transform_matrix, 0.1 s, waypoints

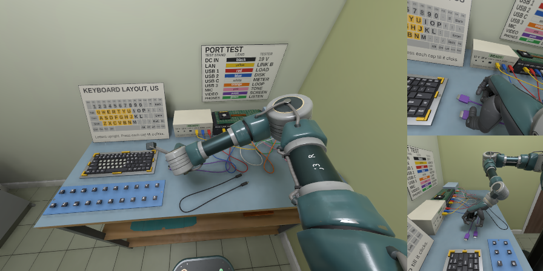R 507 105 51, 13 39 -91, 95 -31 0, 17, tips 17 24 106, 17 70 107, 7 43 74, -10 41 65, -21 39 59. Base. Head -4 45. Camera 135 -7 572, 70 -5 -71, -7 -100 0
matrix: 0.282 0.951 0.129 0.507 0.869 -0.310 0.387 0.105 0.408 0.003 -0.913 0.051; gripper: 0.017; thumb: 0.017 0.024 0.106; index: 0.017 0.070 0.107; middle: 0.007 0.043 0.074; ring: -0.010 0.041 0.065; little: -0.021 0.039 0.059
base: 0.000 0.000 0.000
head: -0.070 0.786

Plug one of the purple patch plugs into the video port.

matrix: 0.282 0.951 0.129 0.502 0.869 -0.310 0.386 0.104 0.407 0.003 -0.913 0.039; gripper: 0.012; thumb: 0.017 0.028 0.105; index: 0.018 0.066 0.106; middle: 0.007 0.043 0.072
base: 0.000 0.000 0.001
head: -0.067 0.786
